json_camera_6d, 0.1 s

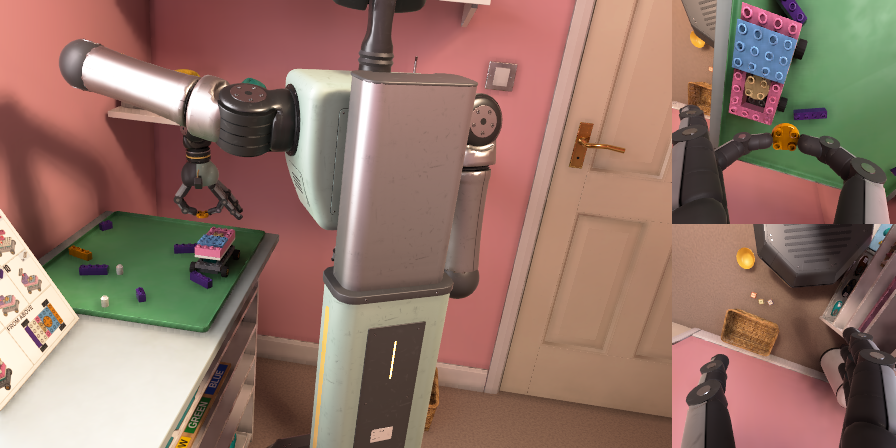R 74 93 1602, -9 92 39, -94 6 -34, 126, tips 0 -75 145, 23 74 147, 0 74 147, -23 74 147. L -343 -25 1494, -2 91 41, -100 2 -10, 25, tips 0 23 129, 23 -93 137, 0 -19 131, -23 -92 137. Base. Camera 716, 9 -92 -39
{"right": {"position": [0.074, 0.093, 1.602], "rotation": [0.333, 0.398, -0.855, -0.939, 0.056, -0.340], "gripper": 0.126, "thumb": [0.000, -0.075, 0.145], "index": [0.023, 0.074, 0.147], "middle": [0.000, 0.074, 0.147], "ring": [-0.023, 0.074, 0.147]}, "left": {"position": [-0.343, -0.025, 1.494], "rotation": [0.096, 0.408, -0.908, -0.995, 0.020, -0.096], "gripper": 0.025, "thumb": [0.000, 0.023, 0.129], "index": [0.023, -0.093, 0.137], "middle": [0.000, -0.019, 0.131], "ring": [-0.023, -0.092, 0.137]}, "base": [0.000, 0.000, 0.000]}

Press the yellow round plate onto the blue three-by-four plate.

{"right": {"position": [0.073, 0.093, 1.603], "rotation": [0.333, 0.398, -0.855, -0.939, 0.055, -0.340], "gripper": 0.126, "thumb": [0.000, -0.075, 0.145], "index": [0.023, 0.074, 0.147], "middle": [0.000, 0.074, 0.147], "ring": [-0.023, 0.074, 0.147]}, "left": {"position": [-0.319, -0.005, 1.459], "rotation": [-0.034, 0.399, -0.916, -0.999, -0.031, 0.024], "gripper": 0.010, "thumb": [0.000, 0.014, 0.125], "index": [0.023, -0.095, 0.136], "middle": [0.000, -0.006, 0.125], "ring": [-0.023, -0.088, 0.140]}, "base": [0.000, 0.000, 0.000]}
